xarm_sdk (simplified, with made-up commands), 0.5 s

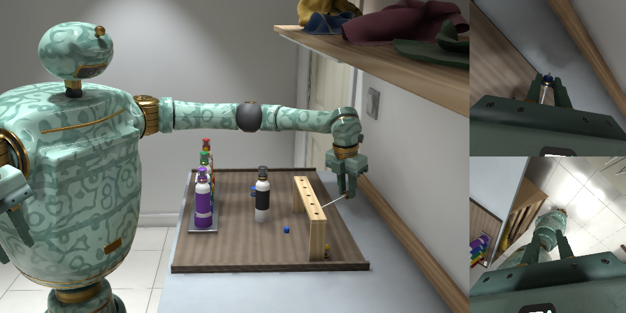R 299 -341 214, 6 26 -96, -20 -94 -26, 32. L 630 445 78, 7 16 -98, 92 -39 0, 24. Base. Camera 900 -699 570, -46 83 -32, 87 48 0
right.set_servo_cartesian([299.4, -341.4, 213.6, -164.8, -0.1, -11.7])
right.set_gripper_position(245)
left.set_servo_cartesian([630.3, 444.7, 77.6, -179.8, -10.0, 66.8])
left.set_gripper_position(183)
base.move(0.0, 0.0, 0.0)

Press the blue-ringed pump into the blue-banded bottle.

right.set_servo_cartesian([299.5, -341.5, 213.5, -164.7, -0.1, -11.7])
left.set_servo_cartesian([633.4, 443.9, 177.2, -179.4, -22.9, 31.4])
left.set_gripper_position(3)
base.move(-0.1, 0.2, 0.0)
